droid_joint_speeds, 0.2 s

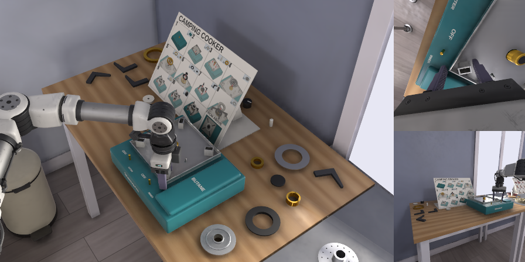R joints -56 95 93 100 85 86 6, 752 57 86, 0 0 -100, 76 65 0, 60. Torso joints 600. Base. Camera 282 -657 1089, 45 55 -70, 77 -64 -1

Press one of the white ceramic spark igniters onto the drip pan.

[0.00, 0.00, 0.00, 0.00, 0.00, 0.00, 0.00, 0.45, 0.000, 0.000, 0.000, 0.00]
